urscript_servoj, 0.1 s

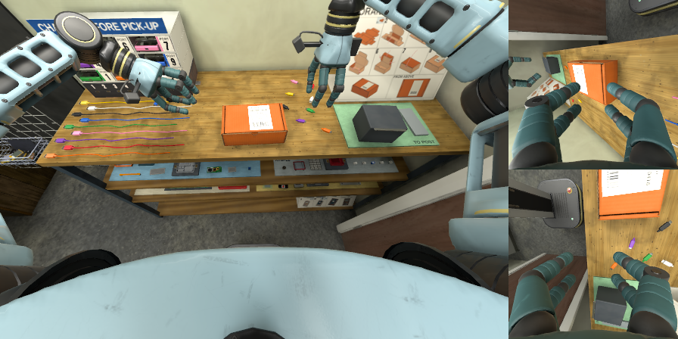R joints 102 34 -89 76 105 -107 45, 508 -183 1045, -19 0 -98, 98 0 -19, 54, tips 19 -35 131, 19 35 131, -19 35 131, -19 -35 131. L joints 87 59 -83 87 132 -73 -72, 519 174 1024, 0 -74 -67, 8 67 -74, 36, tips 18 26 132, 19 -26 131, -19 -26 131, -19 26 131. Torso joints 669. Base. Camera 119 -1 1350, 48 -1 -88, -2 -100 0
servoj([1.7774, 0.5955, -1.5497, 1.3284, 1.8385, -1.8751, 0.7824]) # right
rq_move(131) # right
set_thumb([0.019, -0.035, 0.131]) # right
set_index([0.019, 0.035, 0.131]) # right
set_middle([-0.019, 0.035, 0.131]) # right
set_ring([-0.019, -0.035, 0.131]) # right
servoj([1.5203, 1.0249, -1.4517, 1.5216, 2.2966, -1.2668, -1.2525]) # left
rq_move(173) # left
set_thumb([0.018, 0.026, 0.132]) # left
set_index([0.019, -0.026, 0.131]) # left
set_middle([-0.019, -0.026, 0.131]) # left
set_ring([-0.019, 0.026, 0.131]) # left
set_torso([0.669])
set_base([0.000, 0.000, 0.0000])

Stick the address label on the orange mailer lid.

servoj([1.8088, 0.6087, -1.5784, 1.3278, 1.8608, -1.8785, 0.7673]) # right
rq_move(130) # right
set_index([0.019, 0.036, 0.131]) # right
set_middle([-0.019, 0.036, 0.131]) # right
servoj([1.5289, 1.0542, -1.4451, 1.5458, 2.3064, -1.2865, -1.2470]) # left
set_base([0.000, 0.000, -0.0001])
